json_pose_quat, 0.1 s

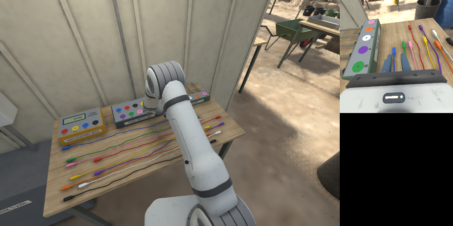R 644 8 58, 23 -83 -50, -96 -27 0, 24. Base. Camera 4 142 732, 69 -7 -72, -9 -100 0
{"arm": {"position": [0.644, 0.008, 0.058], "rotation": [0.301, 0.692, -0.523, 0.397], "gripper": 0.024}, "base": [0.000, 0.000, 0.000]}

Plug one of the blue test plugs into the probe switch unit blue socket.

{"arm": {"position": [0.663, -0.029, 0.040], "rotation": [0.301, 0.689, -0.530, 0.393]}}
